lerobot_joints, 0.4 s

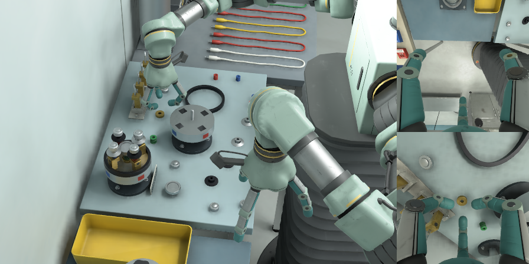R joints 78 28 -88 76 -130 101 87, 578 -179 43, -1 0 -100, -34 94 0, 36, tips 0 -26 133, 22 13 133, -22 13 133. L joints 127 78 -95 118 -129 149 -80, 329 412 328, 0 0 -100, 45 -89 0, 142, tips 0 82 147, 71 -41 147, -71 -41 147. Torso joints 382. Base. Camera 429 1178 1266, 2 -71 -70, -100 -5 2
{"right_j1.pos": 78.0, "right_j2.pos": 28.3, "right_j3.pos": -88.4, "right_j4.pos": 75.8, "right_j5.pos": -130.4, "right_j6.pos": 101.0, "right_j7.pos": 87.0, "right_grip.pos": 25, "right_thumb_x.pos": 0.0, "right_thumb_y.pos": -26.0, "right_thumb_z.pos": 132.7, "right_index_x.pos": 22.1, "right_index_y.pos": 13.0, "right_index_z.pos": 132.6, "right_middle_x.pos": -22.1, "right_middle_y.pos": 13.0, "right_middle_z.pos": 132.6, "left_j1.pos": 126.8, "left_j2.pos": 78.0, "left_j3.pos": -95.0, "left_j4.pos": 118.4, "left_j5.pos": -128.6, "left_j6.pos": 149.0, "left_j7.pos": -79.8, "left_grip.pos": 100, "left_thumb_x.pos": 0.0, "left_thumb_y.pos": 82.0, "left_thumb_z.pos": 146.6, "left_index_x.pos": 71.1, "left_index_y.pos": -41.1, "left_index_z.pos": 146.5, "left_middle_x.pos": -71.1, "left_middle_y.pos": -41.0, "left_middle_z.pos": 146.5, "t1.pos": 382.4, "forward.pos": 0.0, "left.pos": 0.0, "turn_left.pos": 0.0}

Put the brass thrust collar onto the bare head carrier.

{"right_j1.pos": 76.1, "right_j2.pos": 27.6, "right_j3.pos": -88.2, "right_j4.pos": 73.7, "right_j5.pos": -130.8, "right_j6.pos": 98.6, "right_j7.pos": 86.6, "right_grip.pos": 25, "right_thumb_x.pos": 0.0, "right_thumb_y.pos": -26.0, "right_thumb_z.pos": 132.7, "right_index_x.pos": 22.3, "right_index_y.pos": 13.2, "right_index_z.pos": 132.7, "right_middle_x.pos": -22.3, "right_middle_y.pos": 13.2, "right_middle_z.pos": 132.7, "left_j1.pos": 126.8, "left_j2.pos": 77.9, "left_j3.pos": -95.0, "left_j4.pos": 118.4, "left_j5.pos": -128.6, "left_j6.pos": 149.0, "left_j7.pos": -79.7, "left_grip.pos": 100, "left_thumb_x.pos": 0.0, "left_thumb_y.pos": 82.0, "left_thumb_z.pos": 146.6, "left_index_x.pos": 71.1, "left_index_y.pos": -41.1, "left_index_z.pos": 146.5, "left_middle_x.pos": -71.1, "left_middle_y.pos": -41.0, "left_middle_z.pos": 146.5, "t1.pos": 382.4, "forward.pos": 0.0, "left.pos": -0.1, "turn_left.pos": 0.0}
